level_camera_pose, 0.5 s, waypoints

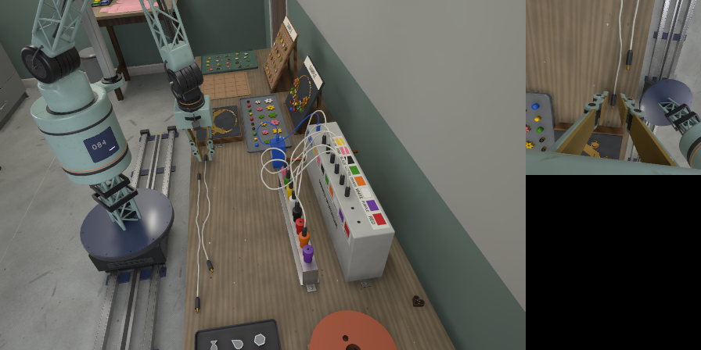R -276 808 1050, -1 99 12, -100 0 -9, 26. Camera 844, -4 66 75, 100 7 0
R431702512499599512400500491026

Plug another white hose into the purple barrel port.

R431705513499599512400500491000
